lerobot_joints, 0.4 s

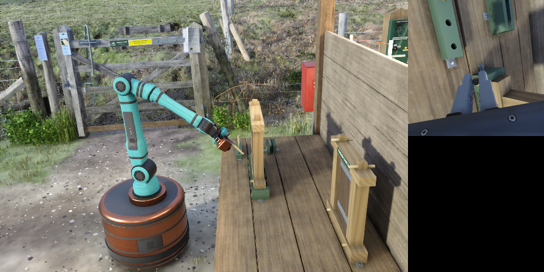R joints -15 -8 131 61 25 21, 618 229 123, 53 52 -67, 60 33 73, 11. Base. Camera 1536 -1554 1011, -49 78 -38, 86 50 -8
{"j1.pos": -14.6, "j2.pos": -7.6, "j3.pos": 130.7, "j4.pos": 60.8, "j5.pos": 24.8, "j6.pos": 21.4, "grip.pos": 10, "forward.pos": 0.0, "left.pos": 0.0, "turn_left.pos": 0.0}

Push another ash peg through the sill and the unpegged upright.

{"j1.pos": -8.1, "j2.pos": -7.3, "j3.pos": 135.4, "j4.pos": 86.7, "j5.pos": 25.9, "j6.pos": -39.5, "grip.pos": 0, "forward.pos": 0.0, "left.pos": 0.0, "turn_left.pos": 0.0}
